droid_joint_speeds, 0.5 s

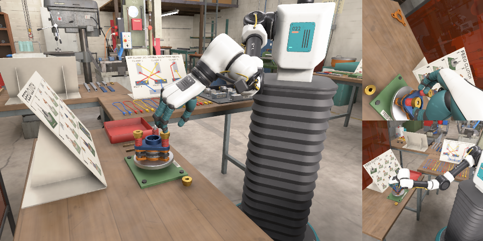R joints 50 -6 60 -42 -87 21, 621 -294 158, -22 -35 -91, 85 -53 0, 37, tips 15 21 124, 23 73 125, 6 73 125, -10 41 66, -22 39 59. Torso joints 397. Base. Camera 1155 -40 373, -87 -37 -33, -40 92 1

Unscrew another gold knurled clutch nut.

[0.39, 0.03, -0.97, -0.32, -0.15, 0.56, 0.61, 0.000, 0.000, 0.000, 0.000, 0.000, 0.000, 0.000, 0.000, 0.000, 0.000, 0.000, 0.000, 0.000, 0.000, 0.000, 0.000, 0.000, 0.000, 0.000]
